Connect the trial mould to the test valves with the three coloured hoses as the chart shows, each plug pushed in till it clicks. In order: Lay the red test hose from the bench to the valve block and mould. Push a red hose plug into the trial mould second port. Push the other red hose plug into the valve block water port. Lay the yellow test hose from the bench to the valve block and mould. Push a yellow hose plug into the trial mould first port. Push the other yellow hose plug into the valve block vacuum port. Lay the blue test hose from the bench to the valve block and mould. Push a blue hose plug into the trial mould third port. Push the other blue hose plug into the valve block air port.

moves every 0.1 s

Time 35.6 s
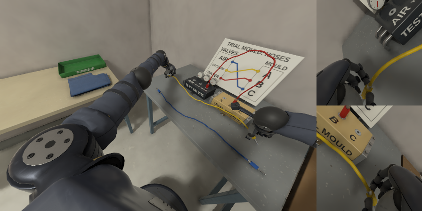C546 R607611310505599491584501555003t518535605i519559607m507545562r490543556l478542550e622535236 L523613439489598516417500445003t518465605i520441608m507455563r490457556l478458550e482558346

R500495503509500505500t500511495i502488493
Rt500510496i502489494
R499500501
L499500501
hold
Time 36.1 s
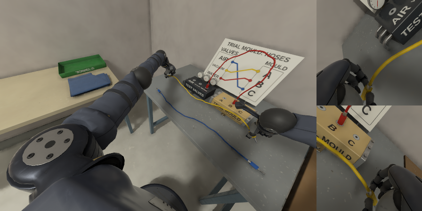C546 R607610311503600496584500555003t518534606i519559607m507545562r490543556l478542550e624536232 L523613439489598516417500445003t518466605i518441608m507455563r490457556l478458550e483558346

hold
hold
hold
hold
hold
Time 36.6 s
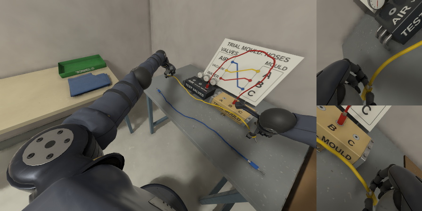C546 R608610311503600496584500555003t517534606i519559607m507545562r490543556l478542550e624536232 L523613439489598517417500445003t518466605i518441608m507455563r490457556l478458550e483558346

hold
R502499496501500501500 L502497498e485506505
R504497494 L505496494499500499500e471512507
R505495492504500503500 L506497488495500497500t501489495i503513493e479509504
R506495491507500505500 L509495485491500494500t501491496i502512494
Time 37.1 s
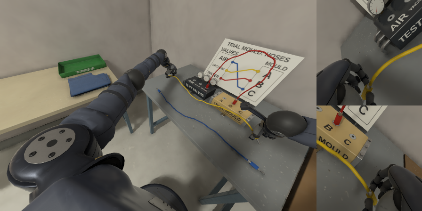C546 R609609308500600500584500555003t517534606i519559607m507545562r490543556l478542550e626536228 L526611436492599512417500445003t518466605i521442608m507455563r490457556l478458550e476561347

R508494489510500507500 L513492481488500492500i501512493
R509493487513501508500 L516491478486499490500
R508492488514503508500 L515491478485498490500t501490495
R507492491513505508500 L514491479485496490500
R507493494513507508500 L514491481486495489500
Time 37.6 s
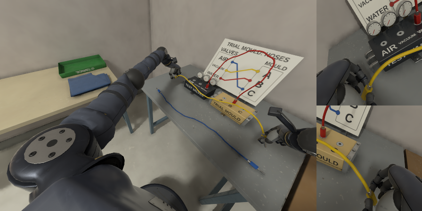C546 R612605304488597521586500551003t517534606i519559607m507545562r490543556l478542550e630540209 L533607425508599489418500442003t518466606i518442608m507455563r490457556l478458550e475561348

R507494496513509508500 L513493484486494489500
R506494499513511507500 L514492487487493489500
R506494501513512506500 L514492488487492489500
R505494504513512505500 L512493490488491489500
R504494506512513504500 L511493493489490490500
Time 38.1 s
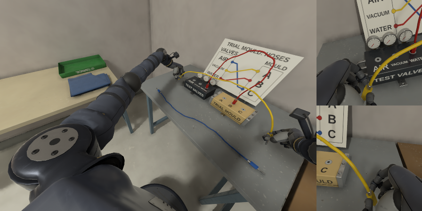C546 R616602305483587547594500533003t517534606i519559607m507545562r490543556l478542550e631545201 L541603417530590469427500431003t518466606i518442608m507455563r490457556l478458550e471565348

R502494508511514504500 L511494495489490491500
R502494510511514505500 L511494496489490491500
R501495512510514505500 L510494497489489492500
R499495515509515505500e498501524 L509493497489489493500
R495494522507516505500 L511493495489488494500
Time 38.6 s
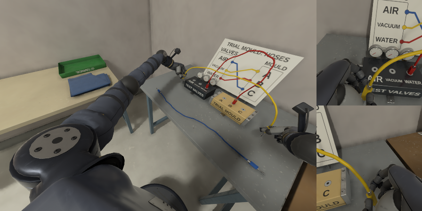C546 R617598313493574567600506504003t517534606i519559607m507545562r490543556l478542550e631548208 L549598415552575459444494417003t518466606i518442608m507455563r490457556l478458550e468569348

R491493528506517504500 L514494493490488495500
R486494536504518503500t501511494i502488492 L516494490492487496500
R483494542502518503500t501510495i502489493 L517494488494487498500e485504500
R481494547500517502500t501511494i502488492 L519494489496488499500t501489495i503513492
R482495550499515501500t501510495i502489493 L521494491498489500500t500489495
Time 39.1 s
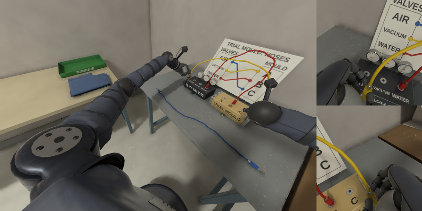C546 R610595335511571570596512473003t518534605i518559607m507545562r490543556l478542550e623548238 L558595409564568464464486408003t518466606i518442608m507455563r490457556l478458550e462572347

R484496551498514500500t501511495i503488493 L524495494499490501500t500490496i502511493
R487497552498512500500t501514493i503486491 L525496497500491502500t500490495
R489498553499511499500t501517492i503484489 L524498501501492501500
R491498552499509497500t502519490i500482487 L523499503502493500500
R495500547501507496500t504521488i503480485 L522500506503494498500
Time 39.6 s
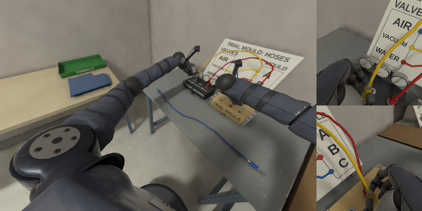C546 R604594363526572564588509453002t517535605i519559607m507545562r490543556l478542550e598550267 L571593410568569475478487403003t518466606i518442608m507455563r490457556l478458550e470570347

R499502541503506494500t504523485i505478482 L522502506504496496500
R503503533504504493500 L521504506505497495500
R507505522505502492500t503523486 L518507506505498493500i503512492
R510507511506501491500 L512508506505499492500i502512493
R508507505505500492500 L507507504505499493500i502512492
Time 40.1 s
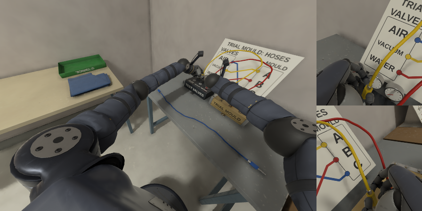C546 R606596375538564567586502448002t519535605i518559607m507545562r490543556l478542550e578556279 L580596413576563483481496402003t517466606i521442608m507455563r490457556l478458550e479573344

R504505502504499495500t502522487i505478483 L503504501504499495500i500511493
Rt501518490i504481487r500500499 L500502500
Rt500513493i503485490m500501498r500501498l500500499
Rt499509496i502489493m500501499
Rr499500500
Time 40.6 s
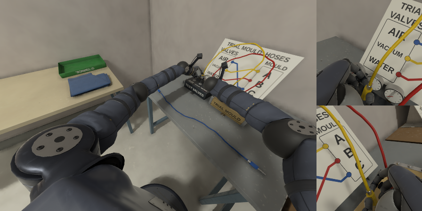C546 R607597376540560569586500449003t518535605i519559607m507546561r490544554l478542550e578557279 L581597414578560486482500402003t518466606i518442608m507455563r490457556l478458550e478575344

Rt500509496m500499501l500500501
hold
hold
hold
hold
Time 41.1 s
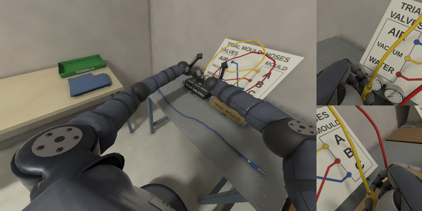C546 R607597376540560569586500449003t517534606i518559607m507545562r489543555l477542550e578557279 L581597414578560486482500402003t518466606i518442608m507455563r490457556l478458550e478575344

R502503498 L500503501
R504506498 L500506502
R503507498 L501507501
R500505499 L500507500
R499505500t501513494i502488494m500500501 L500506500
